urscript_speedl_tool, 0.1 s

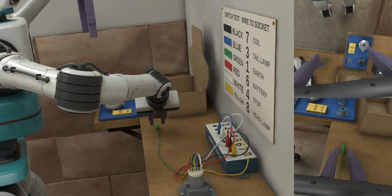R -12 460 1094, -4 71 71, 100 0 6, 26. L -214 156 1207, 0 100 0, -34 0 94, 128. Camera 507, -3 33 94, 100 10 0

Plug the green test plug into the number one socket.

speedl(in_tool([0.000, 0.002, 0.125, 0.00, 0.00, 0.00]), a=5) # right
rq_move(202) # right
speedl(in_tool([0.000, 0.000, 0.000, 0.00, 0.00, 0.00]), a=5) # left
rq_move(0) # left
